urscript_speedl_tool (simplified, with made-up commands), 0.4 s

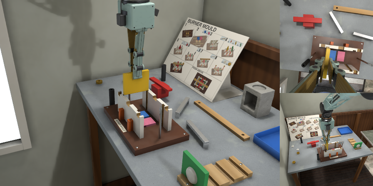R -12 383 926, 1 100 -1, 42 -1 -91, 11. Base. Camera 571, 0 45 89, 100 0 0

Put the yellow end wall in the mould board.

speedl(in_tool([-0.001, 0.000, 0.061, 0.00, 0.00, 0.00]), a=5)
rq_move(255)
set_base([0.000, 0.000, 0.000])
